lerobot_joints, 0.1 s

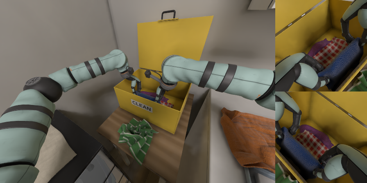R joints 114 31 -75 79 114 -91 115, 570 83 149, -35 31 -89, 91 -10 -39, 8, tips 13 30 104, 17 50 104, 3 52 104. L joints 102 67 -73 82 133 -90 49, 602 203 148, -45 -9 -89, -84 36 39, 6, tips 14 -31 104, 18 -49 105, 3 -49 104. Torso joints 123. Base. Head 20 22. Camera 241 33 476, 72 32 -62, 33 -94 -10
{"right_j1.pos": 113.7, "right_j2.pos": 31.3, "right_j3.pos": -75.1, "right_j4.pos": 79.1, "right_j5.pos": 114.0, "right_j6.pos": -91.5, "right_j7.pos": 114.9, "right_grip.pos": 10, "right_thumb_x.pos": 13.1, "right_thumb_y.pos": 30.3, "right_thumb_z.pos": 104.2, "right_index_x.pos": 17.4, "right_index_y.pos": 50.2, "right_index_z.pos": 103.9, "right_middle_x.pos": 3.4, "right_middle_y.pos": 51.5, "right_middle_z.pos": 104.4, "left_j1.pos": 102.2, "left_j2.pos": 66.9, "left_j3.pos": -73.0, "left_j4.pos": 82.1, "left_j5.pos": 133.3, "left_j6.pos": -90.2, "left_j7.pos": 48.8, "left_grip.pos": 8, "left_thumb_x.pos": 14.2, "left_thumb_y.pos": -30.5, "left_thumb_z.pos": 103.9, "left_index_x.pos": 17.7, "left_index_y.pos": -49.4, "left_index_z.pos": 104.6, "left_middle_x.pos": 3.2, "left_middle_y.pos": -49.3, "left_middle_z.pos": 104.5, "t1.pos": 122.5, "forward.pos": 0.0, "left.pos": 0.0, "turn_left.pos": 0.0, "pan.pos": 20.1, "tilt.pos": 22.0}

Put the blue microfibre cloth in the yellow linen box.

{"right_j1.pos": 112.7, "right_j2.pos": 31.0, "right_j3.pos": -75.2, "right_j4.pos": 78.6, "right_j5.pos": 112.1, "right_j6.pos": -90.4, "right_j7.pos": 114.0, "right_grip.pos": 0, "right_thumb_x.pos": 14.2, "right_thumb_y.pos": 45.4, "right_thumb_z.pos": 98.2, "right_index_x.pos": 17.4, "right_index_y.pos": 42.6, "right_index_z.pos": 101.9, "right_middle_x.pos": 3.6, "right_middle_y.pos": 46.1, "right_middle_z.pos": 102.4, "left_j1.pos": 101.3, "left_j2.pos": 65.6, "left_j3.pos": -72.9, "left_j4.pos": 80.5, "left_j5.pos": 132.3, "left_j6.pos": -89.3, "left_j7.pos": 47.5, "left_grip.pos": 0, "left_thumb_x.pos": 14.7, "left_thumb_y.pos": -45.5, "left_thumb_z.pos": 98.2, "left_index_x.pos": 17.1, "left_index_y.pos": -39.3, "left_index_z.pos": 100.8, "left_middle_x.pos": 3.5, "left_middle_y.pos": -44.6, "left_middle_z.pos": 102.6, "t1.pos": 122.5, "forward.pos": 0.0, "left.pos": 0.0, "turn_left.pos": 0.0, "pan.pos": 20.0, "tilt.pos": 22.0}
